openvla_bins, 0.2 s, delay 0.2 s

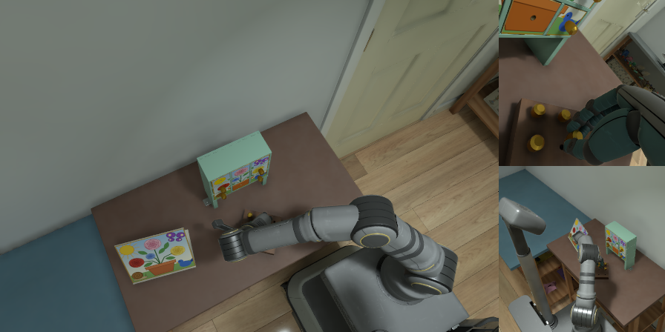R 27 176 1062, -5 35 94, 75 -61 27, 7, tips 13 29 104, 20 48 105, 6 51 105. Base. Camera 1098, 2 -41 -91

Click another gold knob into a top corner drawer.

115 114 112 179 112 145 0 129 130 128 128 127 128 128 127 128 128 128 128
